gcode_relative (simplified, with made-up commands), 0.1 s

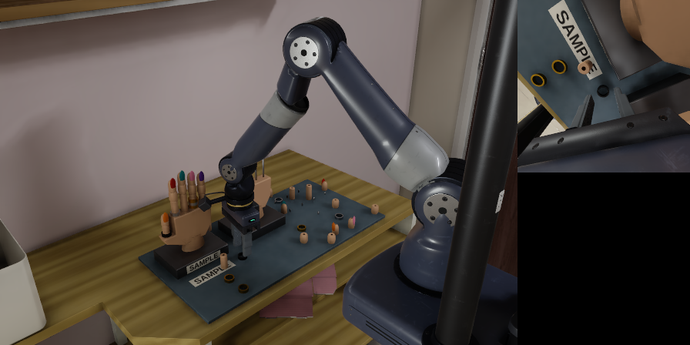R 488 159 43, 1 0 -100, 99 -16 1, 39. Base. Camera -308 746 745, 69 -56 -45, -64 -77 -3

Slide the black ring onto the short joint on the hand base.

G4 P0
